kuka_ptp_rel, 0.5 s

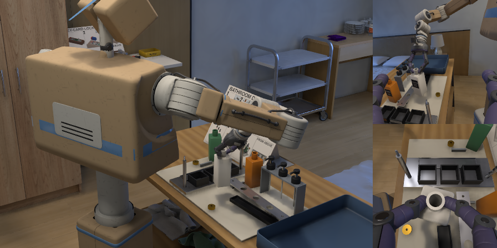R joints 60 49 -73 105 -49 -6 157, 426 -152 1022, 26 60 -75, 91 -41 -1, 17, tips 0 -17 145, 0 17 146. L joints 44 49 -45 85 -63 53 114, 365 152 1161, -13 -99 -7, -99 14 -6, 126, tips 0 75 146, 0 -74 147. Torso joints 652. Base. Camera -965 -979 1784, 75 54 -37, 58 -81 0

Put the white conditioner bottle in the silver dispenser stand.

R: PTP_REL {A1 9.75, A2 -22.32, A3 -5.06, A4 -32.78, A5 -3.69, A6 12.09, A7 -12.77}
R: GRIP(2.2)
L: PTP_REL {A1 -0.17, A2 0.09, A3 0.18, A4 0.25, A5 0.06, A6 -0.08, A7 0.11}
